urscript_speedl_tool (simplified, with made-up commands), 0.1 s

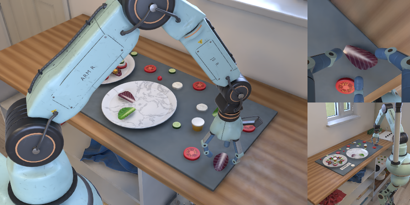R 198 780 728, 1 100 0, -44 1 -90, 63, tips 0 -39 147, 34 20 147, -34 20 146. Base. Camera 829, -1 63 78, 100 2 0

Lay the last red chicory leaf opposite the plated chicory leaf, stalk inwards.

speedl(in_tool([0.003, -0.003, 0.065, 0.00, 0.00, 0.00]), a=5)
rq_move(142)
set_thumb([0.000, 0.000, 0.000])
set_index([0.000, 0.000, 0.000])
set_middle([0.000, 0.000, 0.000])
set_base([0.000, 0.000, 0.00])
